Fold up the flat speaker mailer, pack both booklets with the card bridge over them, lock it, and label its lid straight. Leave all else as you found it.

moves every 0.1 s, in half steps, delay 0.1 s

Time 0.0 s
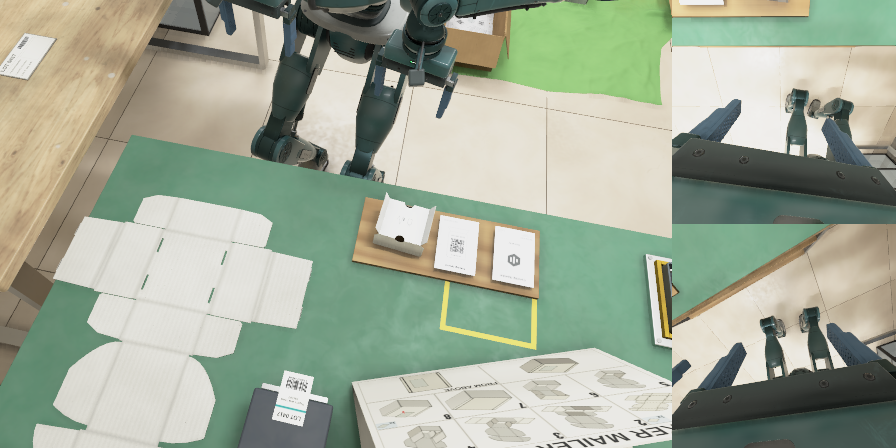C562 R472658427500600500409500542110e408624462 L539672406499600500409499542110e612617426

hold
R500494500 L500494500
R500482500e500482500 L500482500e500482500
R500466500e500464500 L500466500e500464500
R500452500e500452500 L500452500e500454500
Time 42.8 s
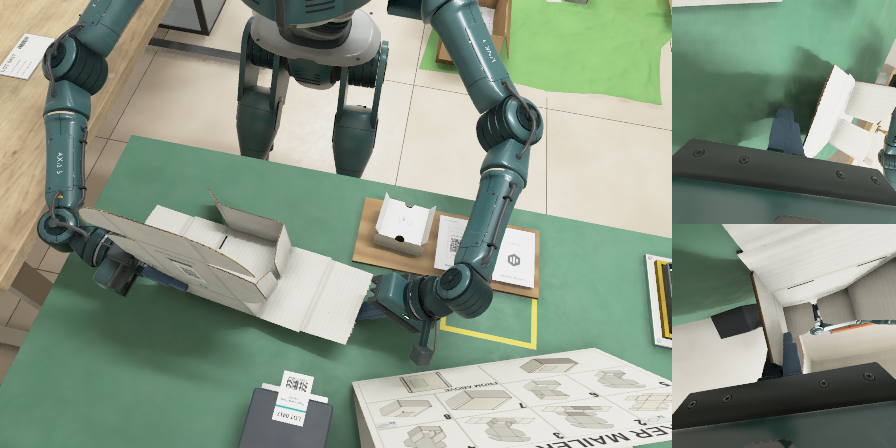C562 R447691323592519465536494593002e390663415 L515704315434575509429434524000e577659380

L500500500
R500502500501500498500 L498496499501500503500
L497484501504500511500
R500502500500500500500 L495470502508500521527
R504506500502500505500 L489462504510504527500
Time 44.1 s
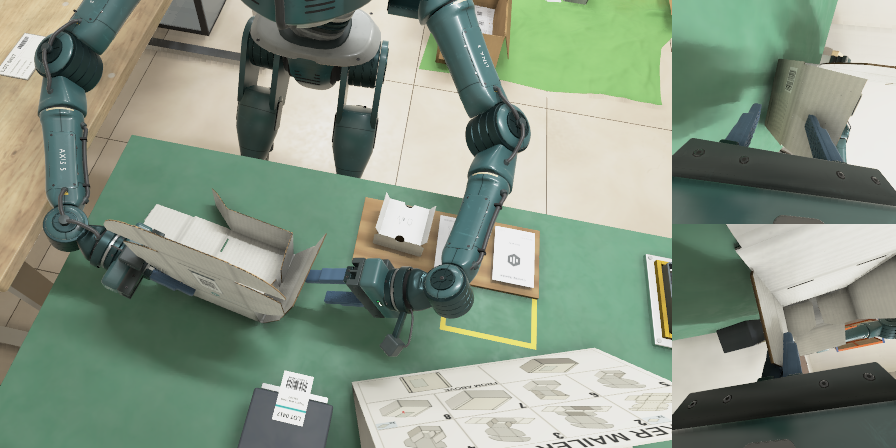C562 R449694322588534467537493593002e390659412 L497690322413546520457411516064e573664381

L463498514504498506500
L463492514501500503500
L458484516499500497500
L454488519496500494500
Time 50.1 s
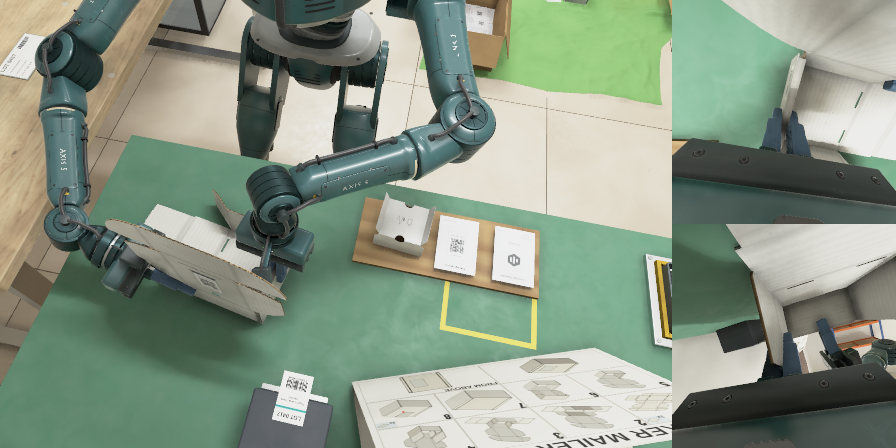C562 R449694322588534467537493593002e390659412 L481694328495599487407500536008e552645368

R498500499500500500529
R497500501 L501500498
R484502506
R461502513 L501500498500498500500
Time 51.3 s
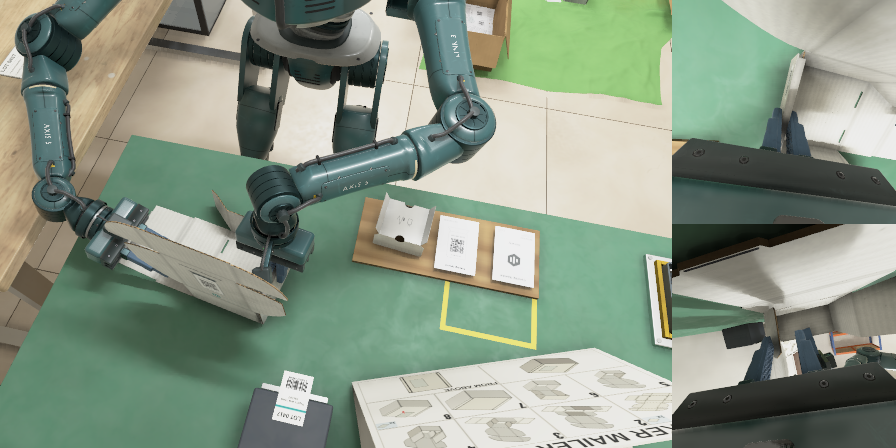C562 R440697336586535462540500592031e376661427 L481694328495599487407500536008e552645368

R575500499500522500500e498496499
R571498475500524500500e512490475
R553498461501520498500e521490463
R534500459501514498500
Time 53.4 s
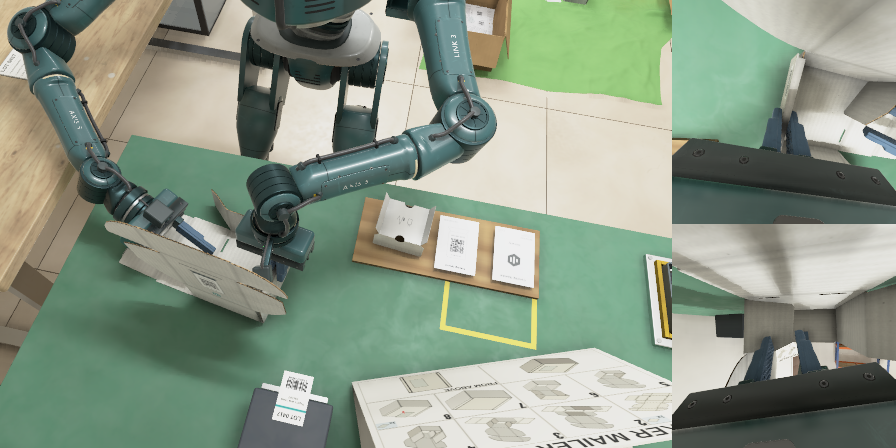C562 R450693340580539455536530589031e370656432 L482694330495599487407500536008e555645368

R504454616460456539470 L524500548500498500500e536508508
R519458617460454539500 L525498547e536504508
R528470607460454539500 L520500538
R532486589460456539500 L512500523
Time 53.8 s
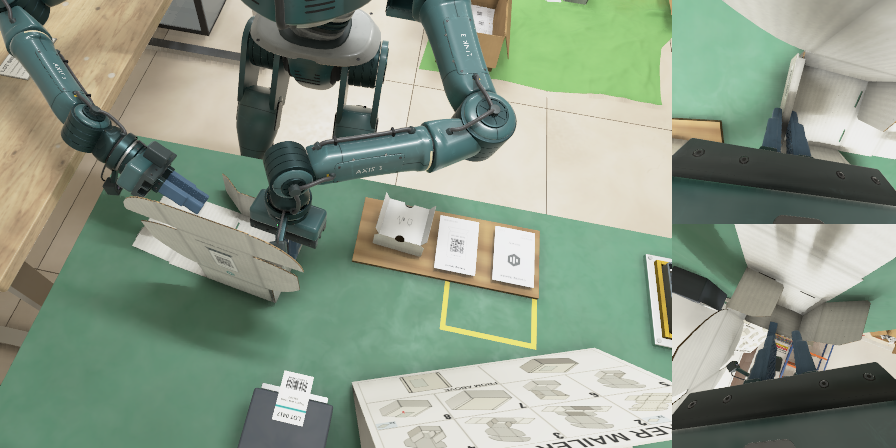C562 R450685360580549465501557582018e363648441 L487694339495599486406500535008e561646370

R532498574458456538500
R533502568458456538500
R534504566461456537500
R532510561464458536500e502482486
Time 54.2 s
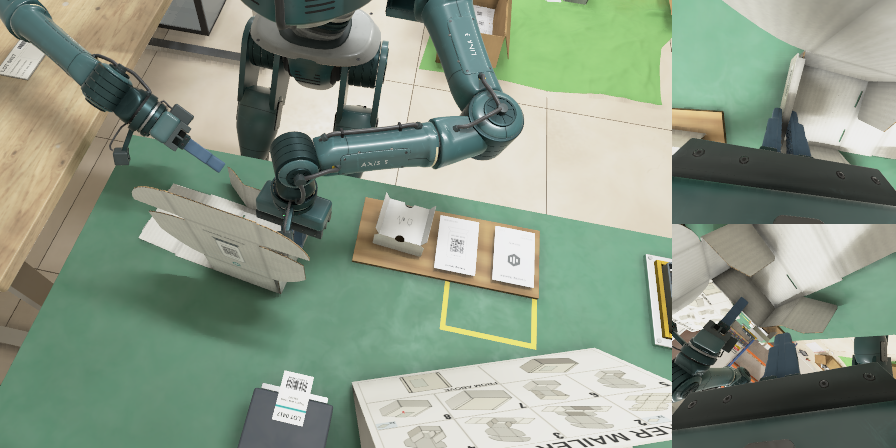C562 R457684377574561473460573555000e360643443 L488694342495599487406500535008e563646370

R529524551465464532500
R527562528477478520500
R516590503
R481568465
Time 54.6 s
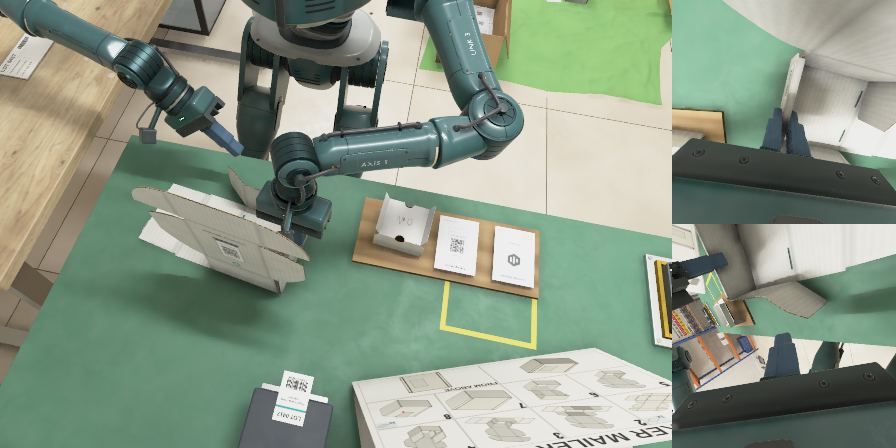C562 R463690388566570475434571525000e362643440 L488694342495599487406500535008e563646370

R447526434
R441502413500500500500 L500500500
R459500406
R500498410e531500442
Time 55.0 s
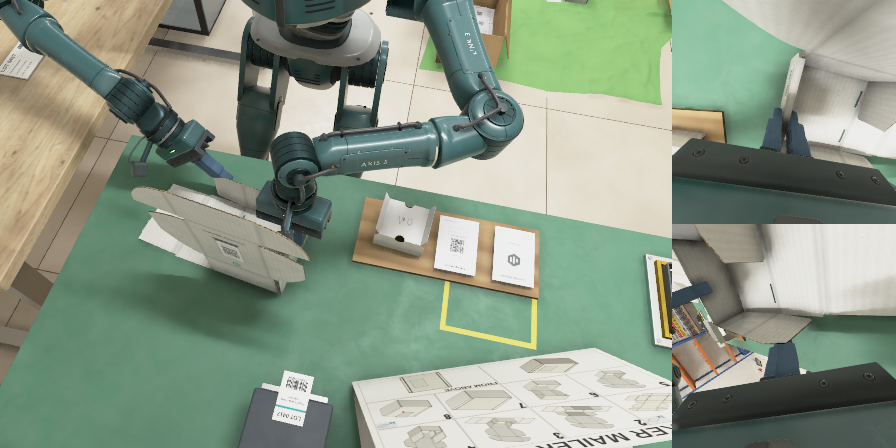C562 R455699376566571475434571525000e363646438 L488694342495599486406500535008e562646370

R535498415
R568498443
R584498470
R570498497
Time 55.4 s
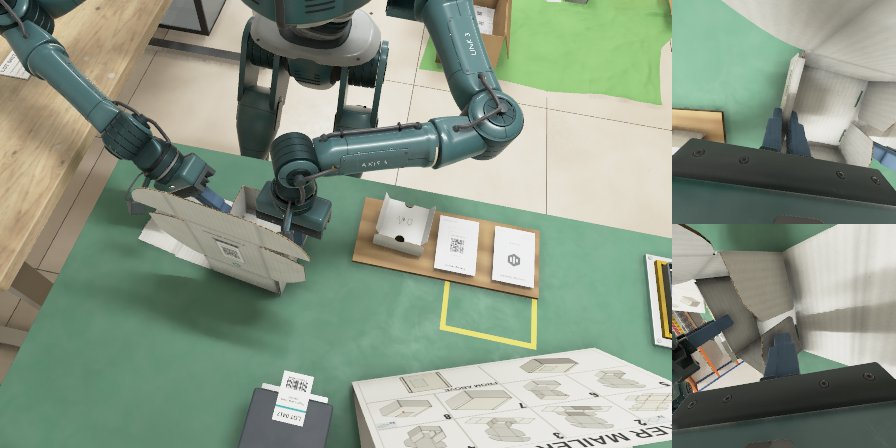C562 R461699359566571476434571524000e372647425 L488694342495599487406500534008e563646370

R548500511
R524500515
R508500510
hold
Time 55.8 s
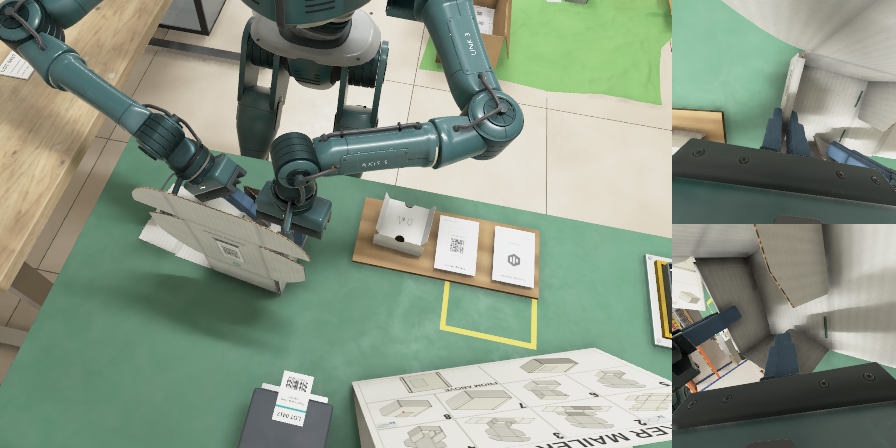C562 R472699360566571475434571525000e377647419 L488694342495599487406500535008e563646370

hold
hold
hold
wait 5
R467462491497512503500
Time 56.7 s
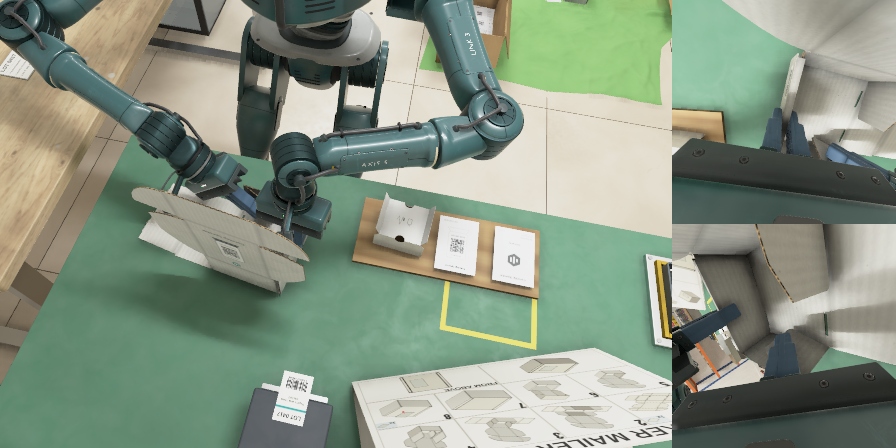C562 R472699361566571475434571525000e376647419 L488694342495599487406500535008e563646370

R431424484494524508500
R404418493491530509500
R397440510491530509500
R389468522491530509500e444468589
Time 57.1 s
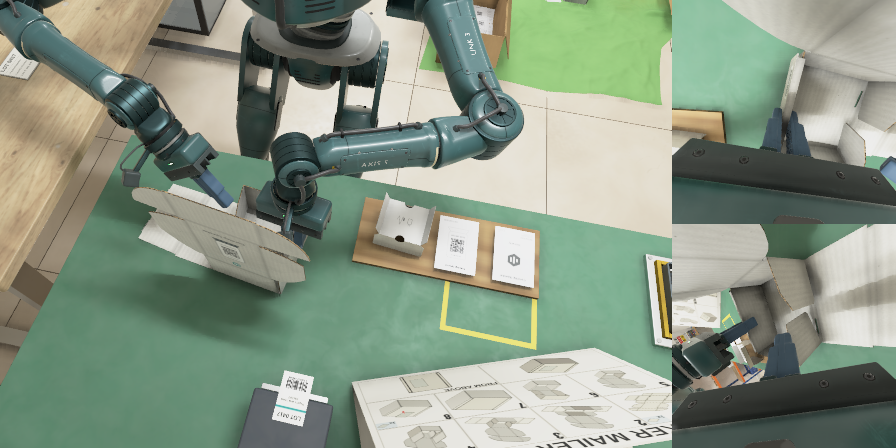C562 R457686359557572461435569532000e369640426 L488694342495599487406500535008e563646370

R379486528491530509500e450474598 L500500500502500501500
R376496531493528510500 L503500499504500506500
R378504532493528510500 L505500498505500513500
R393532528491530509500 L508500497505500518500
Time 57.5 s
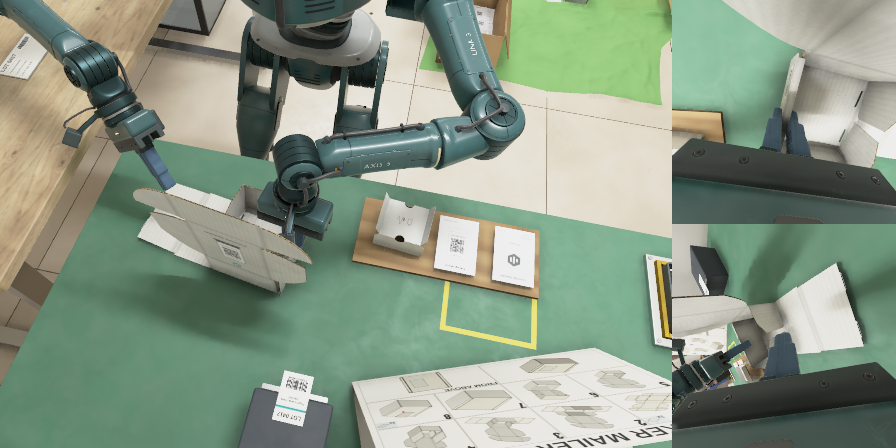C562 R432682365542573446438567542000e358634446 L488695342492599489406497535008e563646370

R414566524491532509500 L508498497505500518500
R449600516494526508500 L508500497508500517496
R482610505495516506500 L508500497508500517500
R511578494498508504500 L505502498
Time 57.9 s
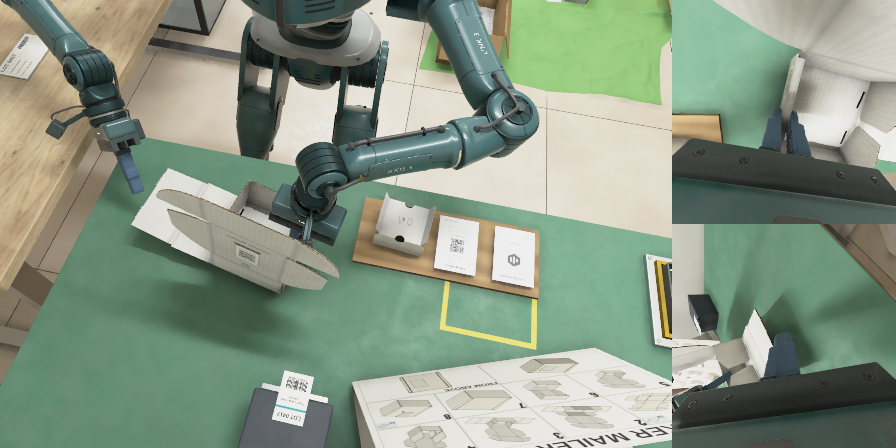C562 R417698369526572435444566550000e355638461 L490694341480598493408483534008e570648373

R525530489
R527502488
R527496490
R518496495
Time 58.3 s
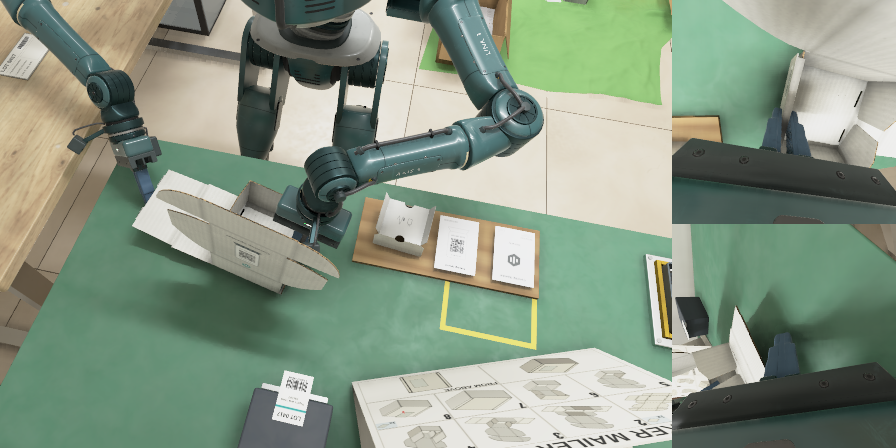C562 R421704367524572434444565551000e357644455 L491694341477597494408480534008e572649374

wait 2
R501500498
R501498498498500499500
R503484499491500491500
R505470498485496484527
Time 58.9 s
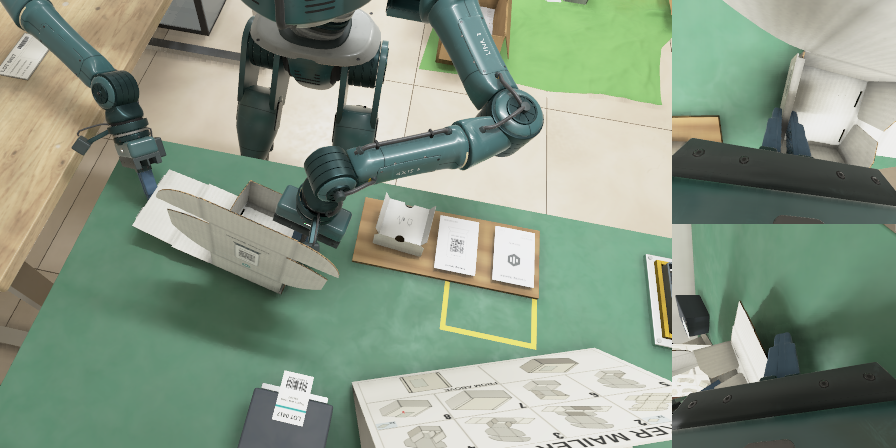C562 R423704366524571434444566551000e358645454 L491694341477597494408480534008e572649374

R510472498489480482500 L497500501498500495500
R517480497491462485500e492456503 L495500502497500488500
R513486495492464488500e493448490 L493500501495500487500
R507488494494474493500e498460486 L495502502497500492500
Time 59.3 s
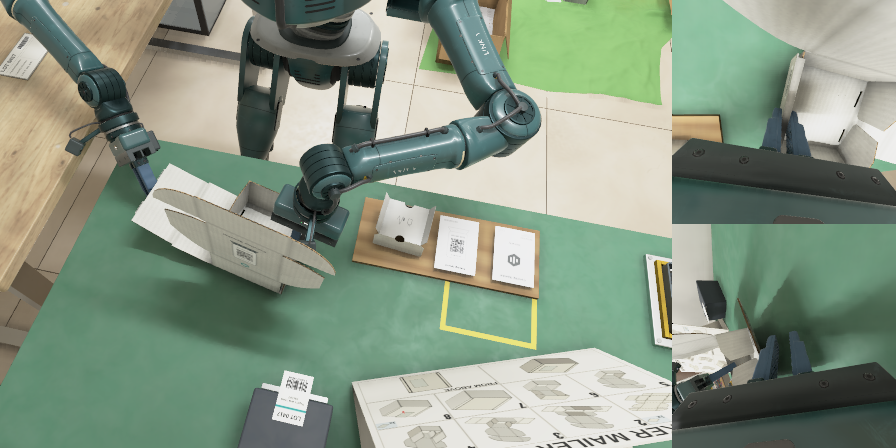C562 R425699366541562434446576537021e356640457 L490694341481598492407485535008e570648373

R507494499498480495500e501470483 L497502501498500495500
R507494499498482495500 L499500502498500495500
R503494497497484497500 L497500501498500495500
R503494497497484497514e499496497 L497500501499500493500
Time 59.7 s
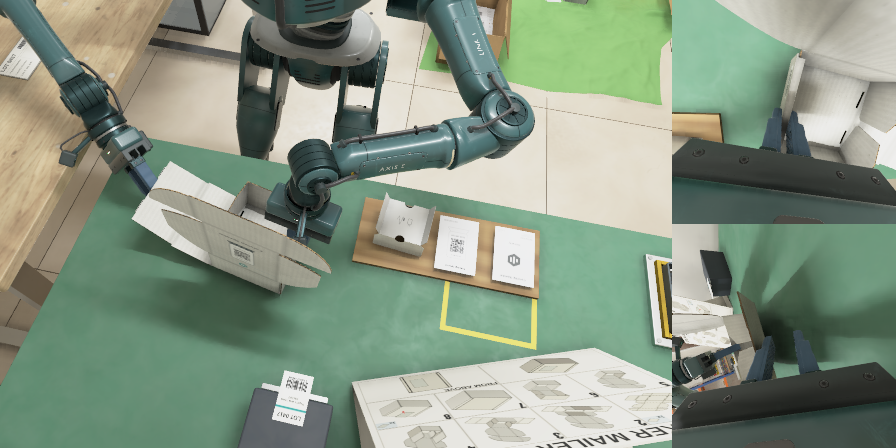C562 R427697366555558440445579526027e356633454 L489694341486599490407490534008e567647372

R523482493495488491500 L495502502498500490500
R546468481493494486525 L495502502495500487500
R563470478492498483500 L495502502496500489500
R566478475493500481516 L497502501498500495500
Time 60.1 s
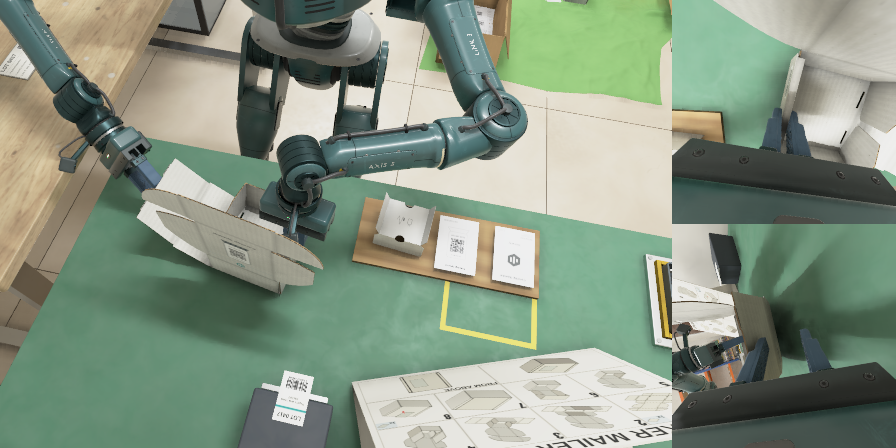C562 R431693363562552442448583519049e357634451 L488694342493599488406497534008e564646371

R565488477495500482500
R559492477495500487505
R550496481498498490500
R540498485500494491500
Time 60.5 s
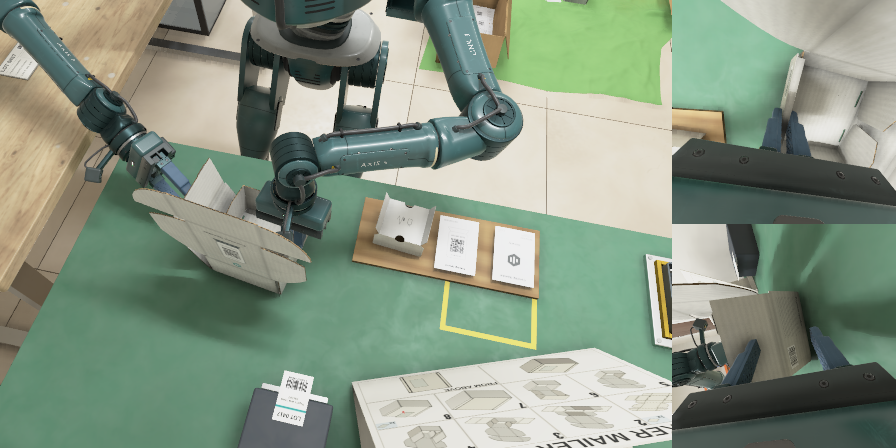C562 R444690359568542440458590516069e360636442 L488694342495599487406500534008e562646370

R537494486503492495500
R540486485504492500500
R546484481505490504500
R548496482507490508505e534456436
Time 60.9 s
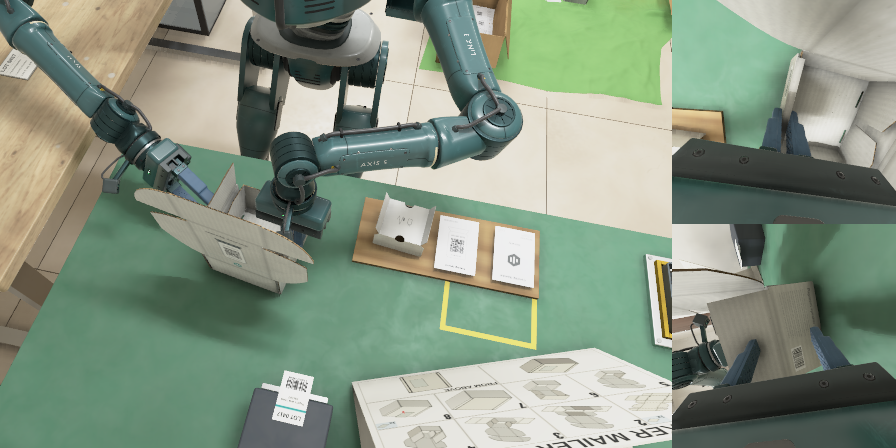C562 R453688356573540444461591515069e363638435 L488694342495599487406500534008e562646370

R540506485512490517500
R527510490515494529500
R513512495518496537500
R509512495521496545500
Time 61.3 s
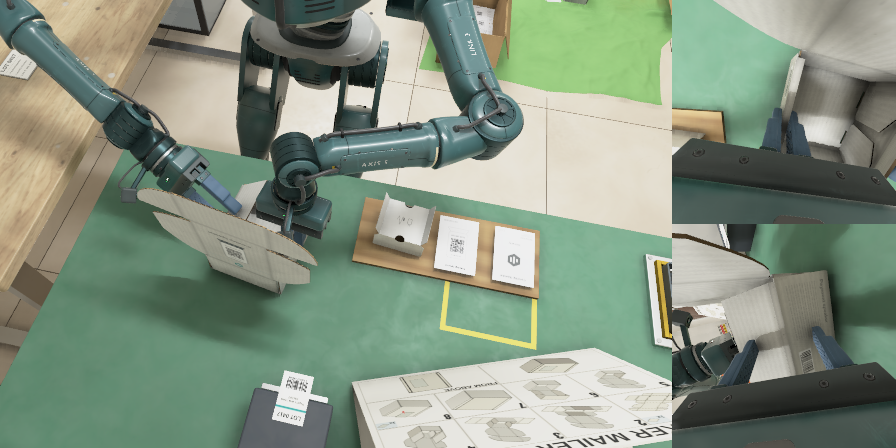C562 R462689353571553453450584519074e372623421 L488694342495599487406500534008e563646370

R510516493524496553500e620382445 L500500500500500500517
R510528493522498552500e619418451
R506544496519498544481e603458457
R501544498511500529500e587474469
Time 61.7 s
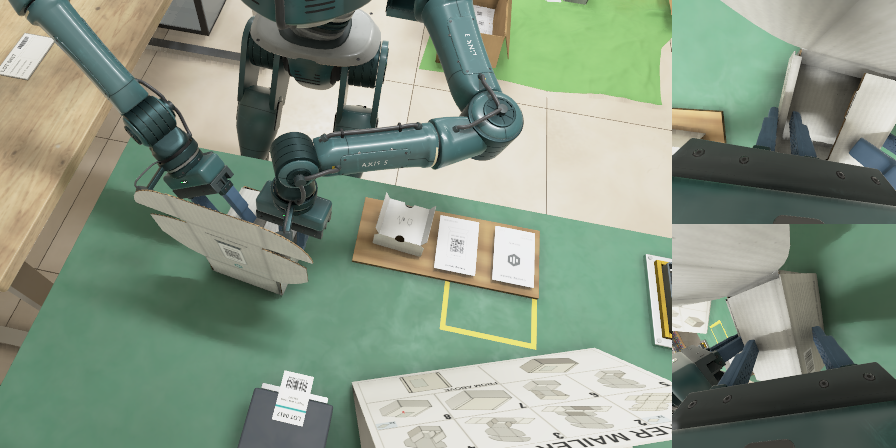C562 R464692352548580464424558528074e395599410 L488695342495599487406500534021e563646370

R497530497500504520500e572474482
R491518496492506514500e545484492
R491516496490506513500e523496493 L505472504
R489518495490508513500e510508492 L511438509
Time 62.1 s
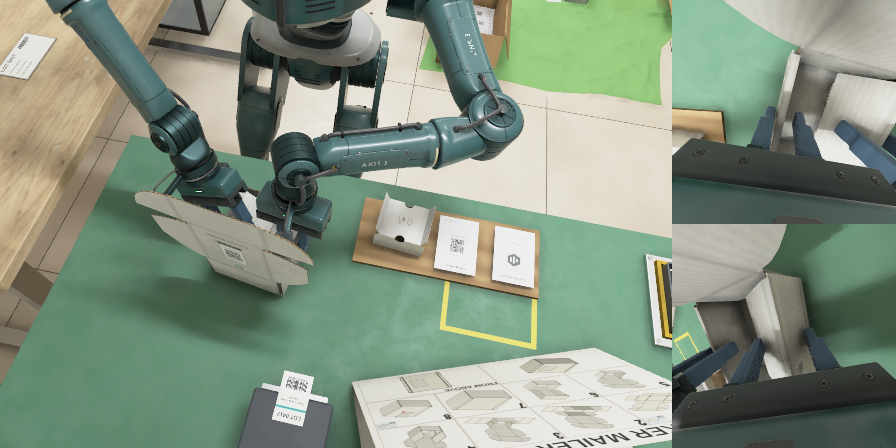C562 R463699351533588465416544531055e409594405 L488694342495599487406500534025e563646370

R490516493489510519482e502516490 L528422506
R485510489485510537500e508522486 L565440488
R482502487485510552490e526524481 L582468474
R482498492490508555490e537520482 L555488481
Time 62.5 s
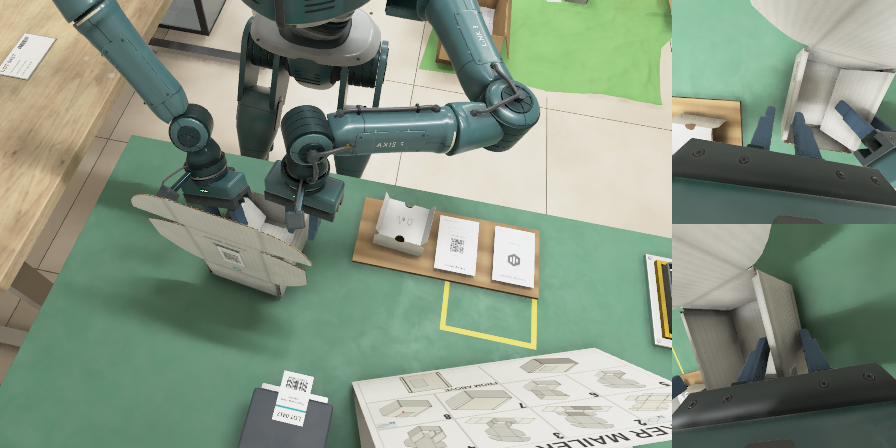C562 R460702350516588456411533532038e411597403 L495681342495599486406500534025e569640371

R483498499501504547490e534520483
R488498501505502528490e516516490 L498500499501500498500
R493500501503500512490e500510496
R495500502501500507490e493512497
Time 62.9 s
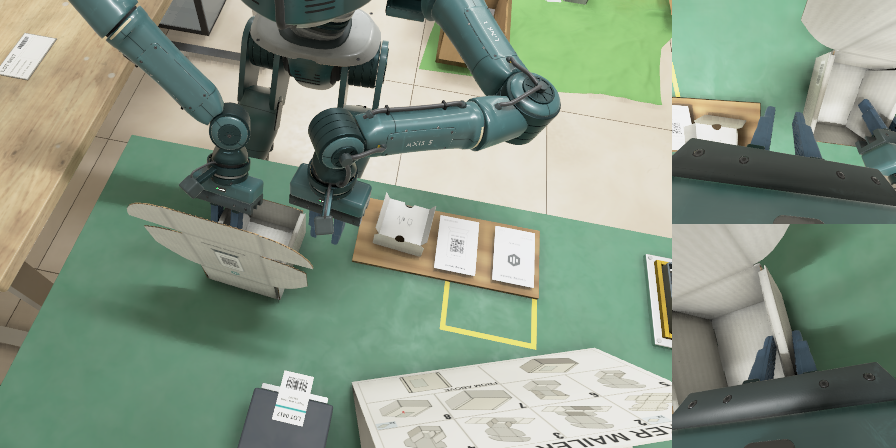C562 R457702349486587453406504535021e417601400 L502680340495599487406500535025e574639373

R495500502502500505490e493512497 L500500500
R497502501503500503495
R500500500
hold
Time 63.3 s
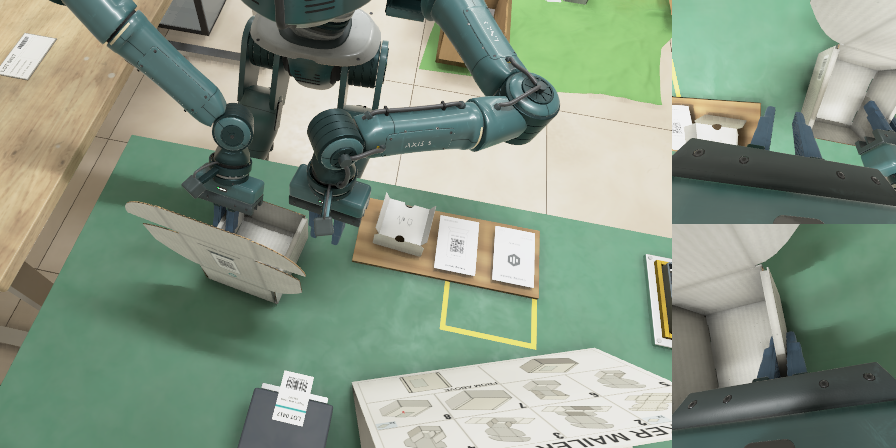C562 R456702349483587454406500535009e416603399 L502680340495599487406500534025e574639373

hold
R500508500e495510497
R500516500500500500504e492522494
R500522500e490528493
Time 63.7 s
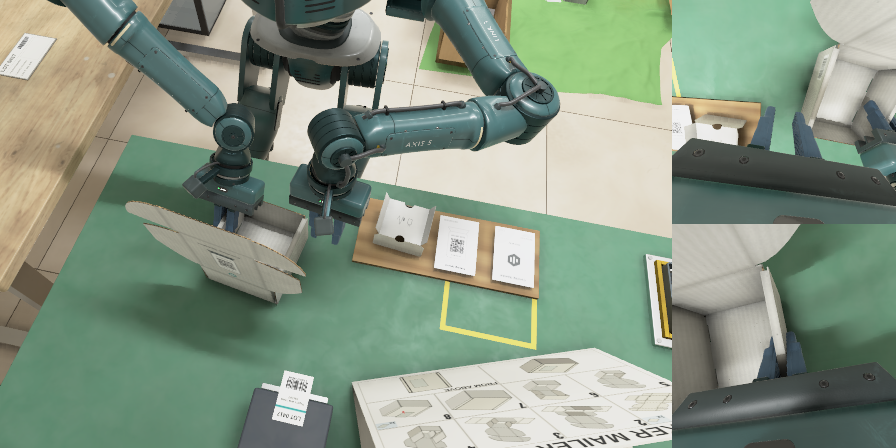C562 R456702349483587454406500535009e416604399 L502680340495599487406500534025e574639373

R498524499500500500497e490530493
R498518499e489526495
R500516500e491524496
R500514500500500500497e493520497
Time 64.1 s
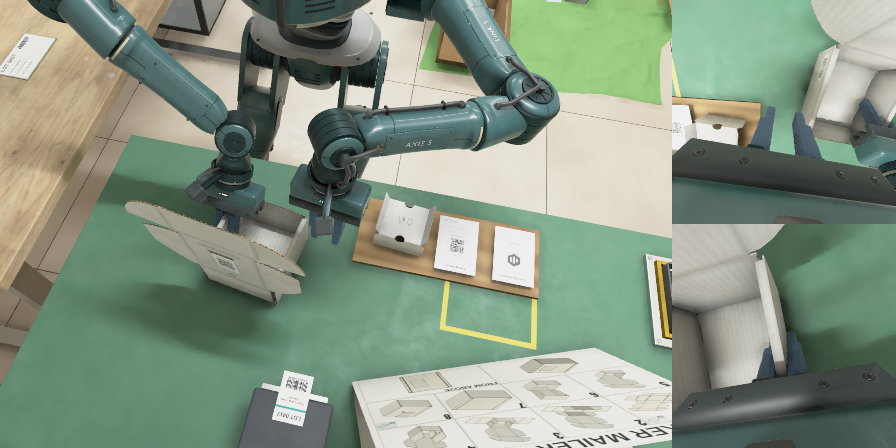C562 R456706349483587454406500535009e413609398 L502680340495599487406500534025e574639373

Re499510497
hold
hold
R500514500500500500504
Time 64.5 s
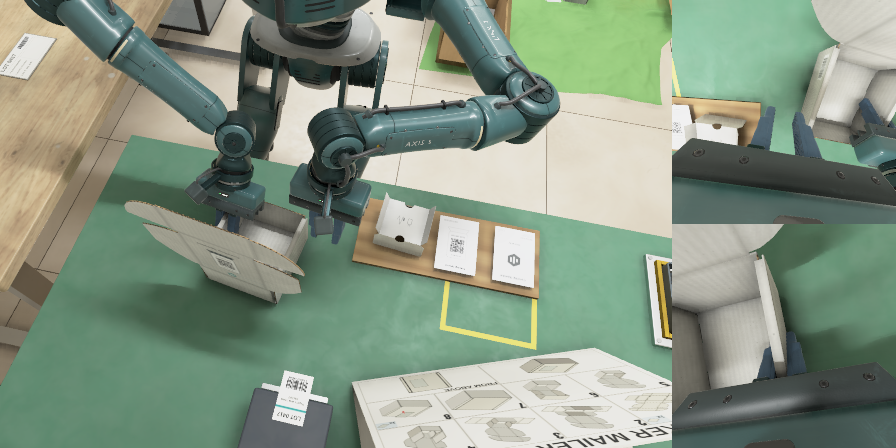C562 R456706349483587454406500535009e412610398 L502680340495599487406500534025e574639373

hold
hold
R497512501500500500497
hold
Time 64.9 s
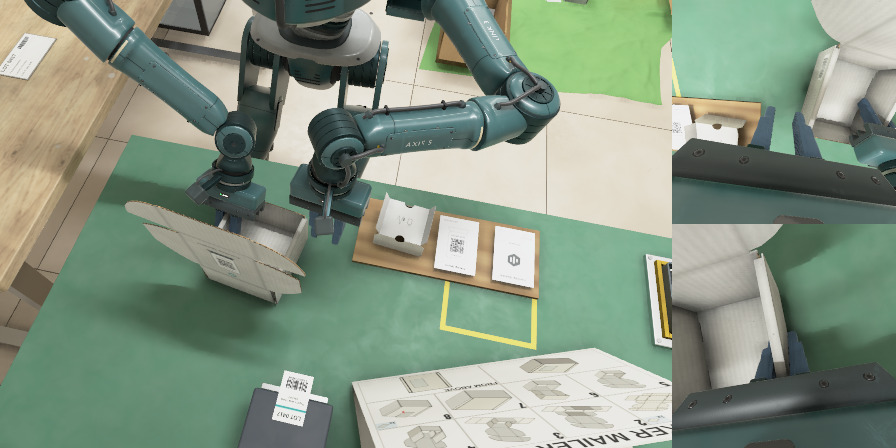C562 R457706349484588455406500535013e412610398 L502680340495599487406500534025e574639373

hold
R498512499497500501516 L548506511497498501540
L597510523495494502540
L623514530495492502540
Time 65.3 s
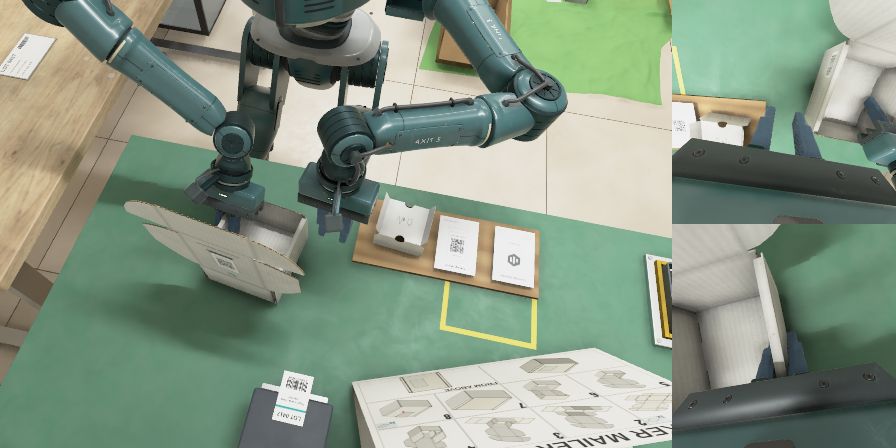C562 R457706349484588455406501535020e412611398 L512681342495599485405500533034e583640378

R499504502499502502500 L621514534495492502540
R502462519502518490500 L620514535495492502540
R508414535507536479500 L620514535495492502540
R503384541511544472500 L618514536495490502533
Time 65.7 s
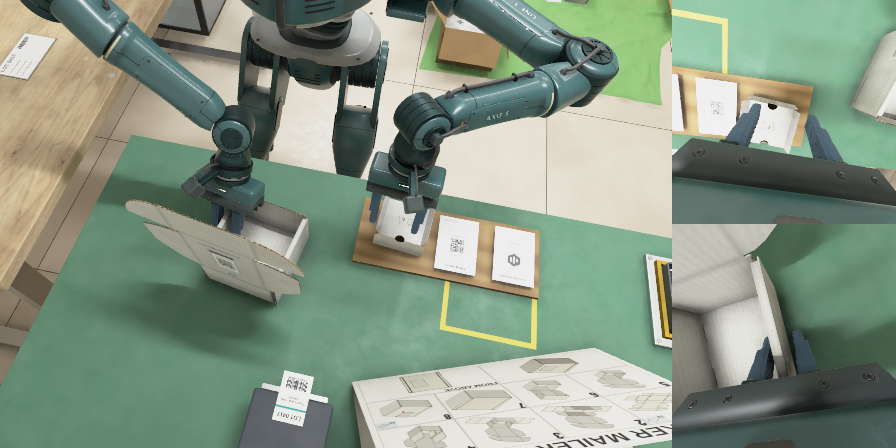C562 R457701351485590459410504543025e411609399 L534684349494598481404500528065e600639392

R493388543514546469500 L618514536496490500500
R479412537516552465500 L618514535496492500500
R467438529518558462500 L612512534496492500500
R454452523518560460500e426496550 L570508521496496500500
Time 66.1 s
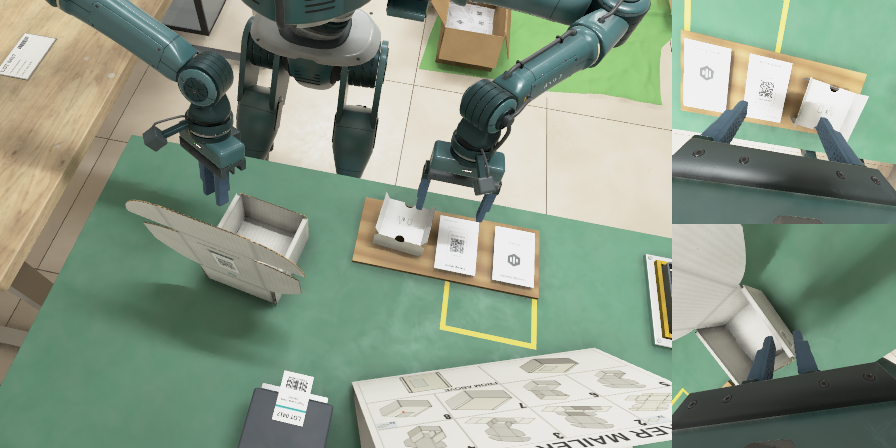C562 R455680360494596472433517573025e399599408 L559686356494597476402500521094e616631417

R445454523518562460500 L525504507
R443454522518562460500 L502502501
R441454523518560460500
R441452523518560460500
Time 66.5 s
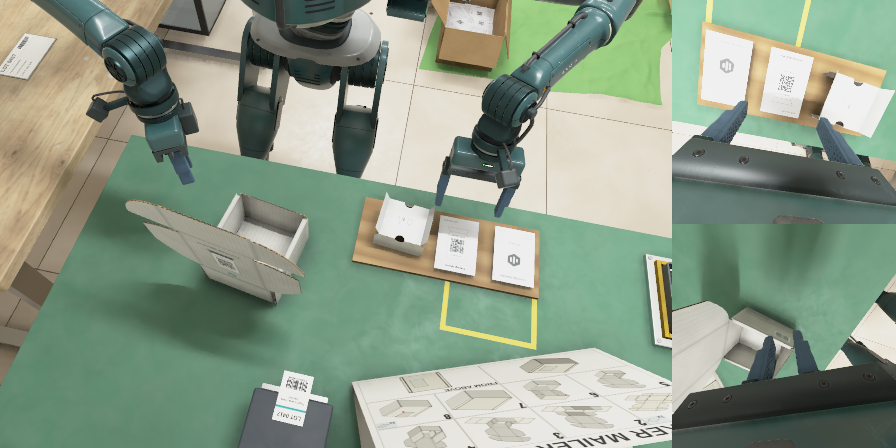C562 R443671364513598484478519596025e382599419 L565687358495597474402500520094e619627427

R443454524518560460515
R443456522518560460500
R446458521517556464500e453518573
R467474514510534478500e475508546
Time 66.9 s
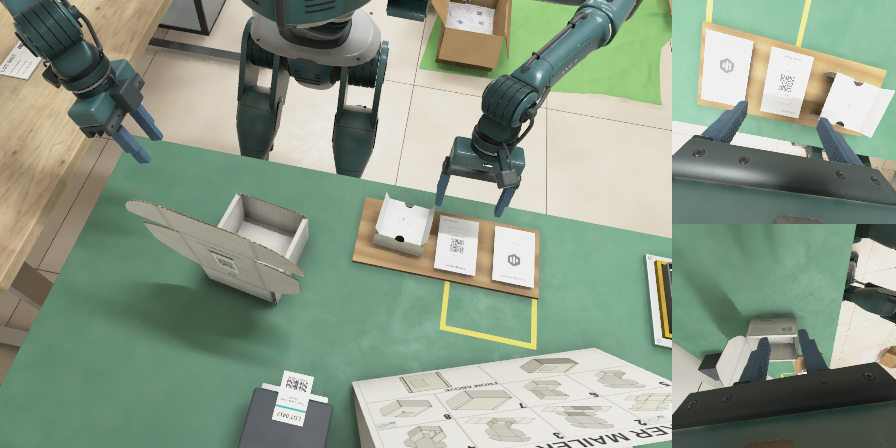C562 R431661369535593486525505597040e368604435 L565687358495597475402500520094e619627427

R489490504504512491500e492500516
Re500500500
hold
L499500497500500500493
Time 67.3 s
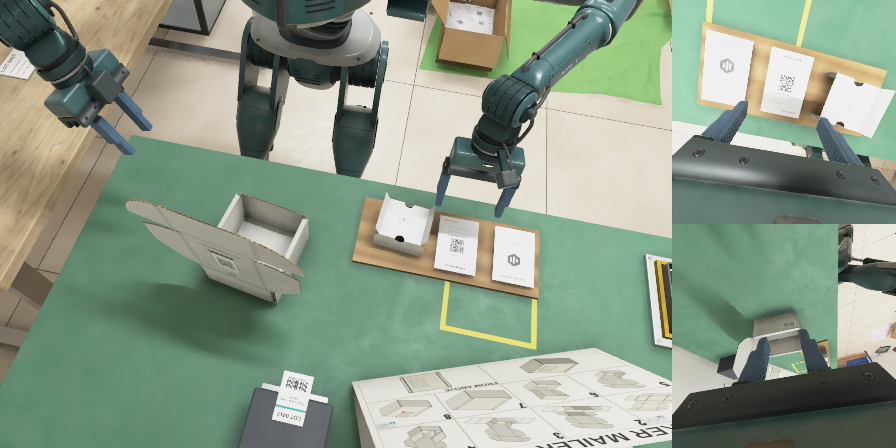C562 R428658370540590485535500594040e364605441 L565687358495597475402500520094e619627427

L500508480
L501518465
L501534474
L500546491
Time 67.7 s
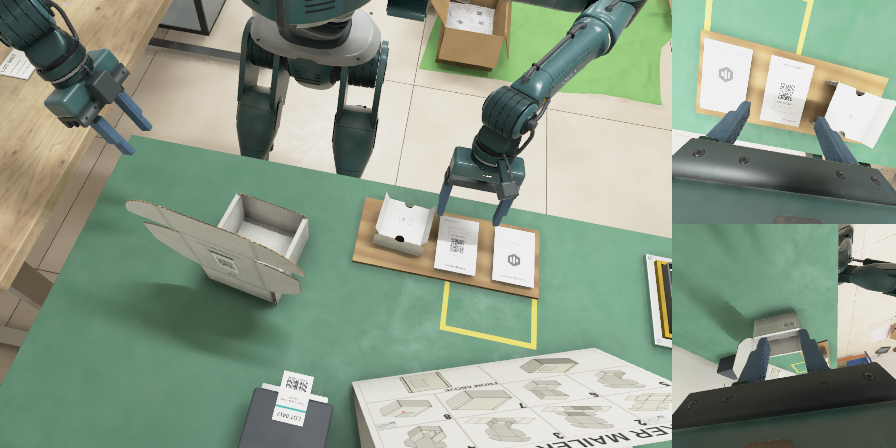C562 R428658370540590485535500594040e364605441 L565690354495597475402500520087e618629424

R499500502 L500554500
L502554501
L500544500
L498538499500500500483
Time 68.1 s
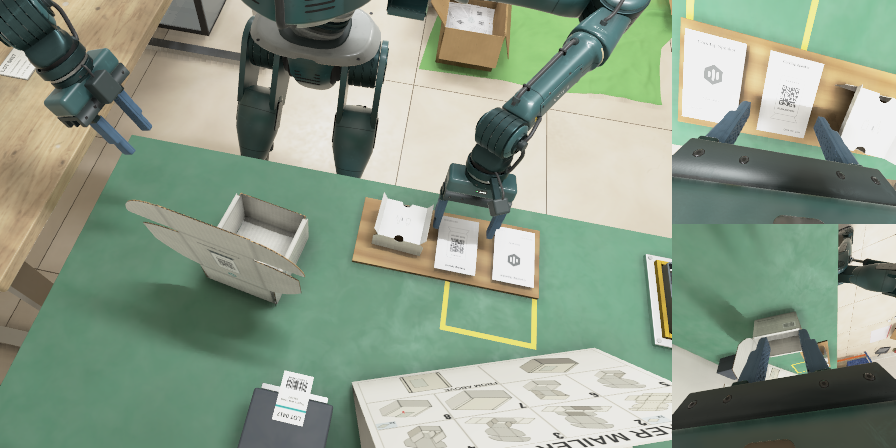C562 R428658370540590485535500594040e364605441 L565701353495597475402500520087e618631421

L500520500
hold
hold
L500490500
